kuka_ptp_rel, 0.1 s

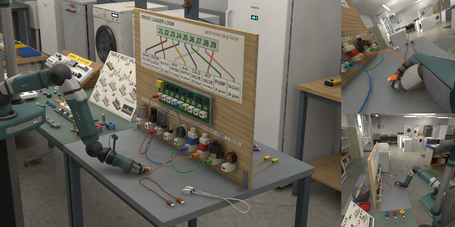R joints -16 63 99 -51 73, 707 220 12, 50 74 -46, 83 -56 0, 9, tips 15 30 124, 15 64 125, 6 44 75. Torso joints 668. Base. Camera 1985 -1418 995, -54 78 -33, 82 57 -1

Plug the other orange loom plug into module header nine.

PTP_REL {A1 0.04, A2 0.10, A3 -0.27, A4 0.18, A5 -0.01}
GRIP(8.5)
SET_middle({middle_x 0.1, middle_y -1.0, middle_z 0.3})
